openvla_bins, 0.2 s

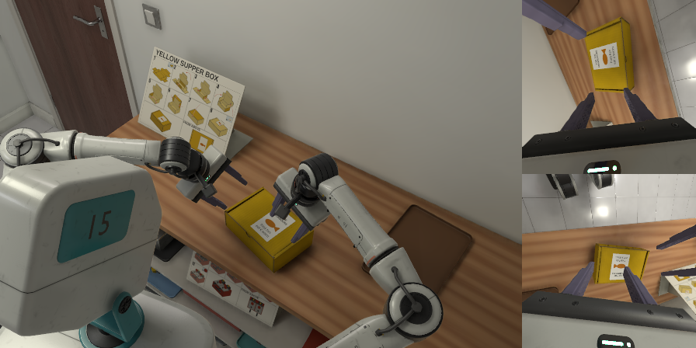R 60 121 1122, -20 48 85, -61 -74 28, 70. L -75 48 1207, 41 34 85, -65 76 1, 70. Base. Camera 1064, 0 -69 -72

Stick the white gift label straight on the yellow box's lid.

done
